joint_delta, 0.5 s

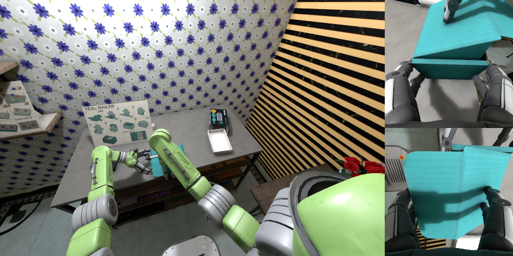R joints -28 -10 74 46 42 -129 72, 506 8 919, 15 0 -99, 99 1 15, 126, tips 19 -75 146, 18 76 146, -18 75 146, -18 -76 146. L joints 12 17 41 27 92 -121 30, 579 106 868, -2 -79 -61, -100 2 0, 126, tips 18 75 145, 18 -69 147, -18 -59 149, -18 62 148. Torso joints 716. Base. Camera 112 -21 1566, 69 -20 -70, -28 -96 0

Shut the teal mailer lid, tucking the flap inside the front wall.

R500497466530453555464494i500497502m500498501r500502501 L499503497498498500499487t500487504i499526505m499519502r499482502 B500500500
